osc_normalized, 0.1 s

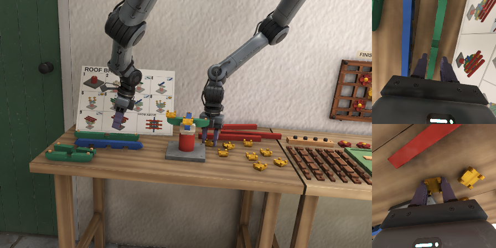R 311 -81 16, 0 0 -100, -76 -65 0, 36. L 517 246 72, 14 22 -97, 85 -53 0, 34. Base. Camera -670 707 508, 79 -53 -32, -54 -84 7

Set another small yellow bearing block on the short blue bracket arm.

[0.000, 0.000, 0.015, 0.000, 0.000, 0.000, 1.00, 0.000, 0.000, 0.000, 0.000, 0.000, 0.000, 0.27, 0.000, 0.000, 0.000]
